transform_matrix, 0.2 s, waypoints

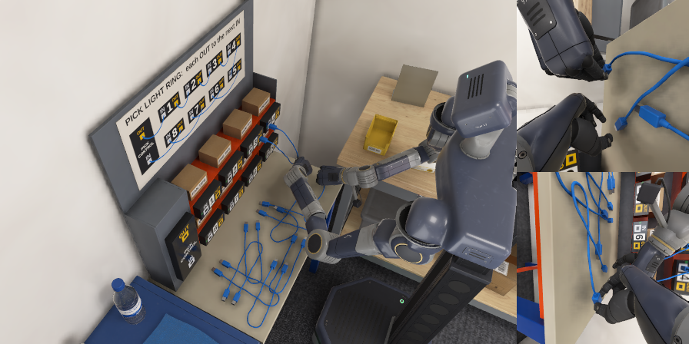R 429 -213 39, 37 -60 -71, 85 53 -1, 3, tips 15 34 124, 17 59 126, 7 45 62, -10 43 55, -22 42 50. L 544 -185 40, 59 -30 -75, 45 89 0, 12, tips 15 -28 124, 15 -66 125, 6 -43 74, -10 -40 66, -21 -40 59. Base. Camera 193 839 1280, 30 -58 -76, -89 -46 1
right matrix: -0.387 0.846 0.366 0.429 0.599 0.532 -0.598 -0.213 -0.701 -0.012 -0.713 0.039; gripper: 0.003; thumb: 0.015 0.034 0.124; index: 0.017 0.059 0.126; middle: 0.007 0.045 0.062; ring: -0.010 0.043 0.055; little: -0.022 0.042 0.050
left matrix: -0.667 0.453 0.591 0.544 0.340 0.891 -0.299 -0.185 -0.663 0.002 -0.749 0.040; gripper: 0.012; thumb: 0.015 -0.028 0.124; index: 0.015 -0.066 0.125; middle: 0.006 -0.043 0.074; ring: -0.010 -0.040 0.066; little: -0.021 -0.040 0.059
base: 0.000 0.000 0.000

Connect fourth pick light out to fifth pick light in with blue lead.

right matrix: -0.387 0.846 0.366 0.429 0.599 0.533 -0.598 -0.213 -0.701 -0.012 -0.713 0.039; gripper: 0.000; thumb: 0.018 0.051 0.119; index: 0.019 0.042 0.119; middle: 0.007 0.045 0.063
left matrix: -0.592 0.553 0.586 0.533 0.391 0.833 -0.391 -0.174 -0.705 -0.002 -0.709 0.024; gripper: 0.013; thumb: 0.015 -0.026 0.124; index: 0.015 -0.067 0.126; ring: -0.011 -0.040 0.066; little: -0.021 -0.039 0.060
